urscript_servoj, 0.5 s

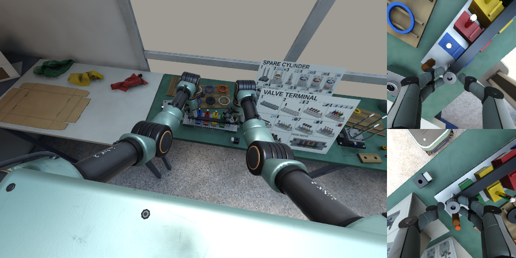R joints 41 -12 45 -9 -86 -49, 610 -116 90, 0 0 -100, 54 84 0, 25, tips 0 -22 145, 12 20 147, -12 20 147. L joints 42 -13 43 -10 -86 48, 610 108 91, -1 0 -100, -78 -63 0, 25, tips 0 21 145, 12 -21 147, -12 -21 146. Torso joints 893. Base. Camera 122 11 788, 50 8 -86, 17 -99 0
servoj([0.7093, -0.2177, 0.7905, -0.1648, -1.5076, -0.8476]) # right
rq_move(205) # right
set_thumb([0.000, -0.022, 0.145]) # right
set_index([0.012, 0.020, 0.147]) # right
set_middle([-0.012, 0.020, 0.147]) # right
servoj([0.7305, -0.2297, 0.7530, -0.1724, -1.5017, 0.8428]) # left
rq_move(205) # left
set_thumb([0.000, 0.021, 0.145]) # left
set_index([0.012, -0.021, 0.147]) # left
set_middle([-0.012, -0.021, 0.146]) # left
set_torso([0.893])
set_base([0.000, 0.000, 0.0000])

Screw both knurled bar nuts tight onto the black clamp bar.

servoj([0.7140, -0.2158, 0.7823, -0.1614, -1.5047, -0.9510]) # right
rq_move(247) # right
set_thumb([0.000, -0.011, 0.142]) # right
set_index([0.012, 0.010, 0.144]) # right
set_middle([-0.012, 0.010, 0.145]) # right
servoj([0.7217, -0.2317, 0.7673, -0.1784, -1.5018, 0.9496]) # left
rq_move(250) # left
set_thumb([0.000, 0.004, 0.139]) # left
set_index([0.012, -0.007, 0.142]) # left
set_middle([-0.012, -0.007, 0.143]) # left
set_base([0.000, 0.000, 0.0002])
